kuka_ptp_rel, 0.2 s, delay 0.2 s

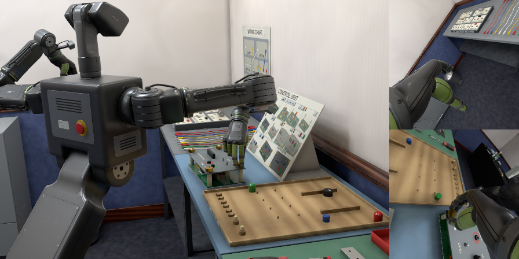R joints 96 42 -110 90 112 -108 -152, 401 -271 84, -1 0 -100, -95 -33 1, 17, tips 15 31 124, 24 62 125, 6 64 125, -10 40 62, -21 39 56. L joints 107 104 -64 117 86 -98 29, 300 501 321, -1 0 -100, -94 -35 1, 96, tips 15 12 123, 21 -106 124, 4 -106 125, -13 -107 122, -28 -104 102. Torso joints 359. Base. Camera -821 -1066 579, 75 61 -25, 62 -78 -5

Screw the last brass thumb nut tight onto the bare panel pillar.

R: PTP_REL {A1 0.03, A2 4.79, A3 -0.09, A4 -0.69, A5 6.82, A6 7.75, A7 15.53}
R: GRIP(2.5)
R: SET_ring({ring_x 0.1, ring_y 0.9, ring_z -1.4})
R: SET_little({little_x -0.3, little_y 1.1, little_z -1.4})
L: PTP_REL {A1 0.02, A2 -0.07, A3 0.08, A4 -0.10, A5 0.02, A6 -0.10, A7 -0.04}
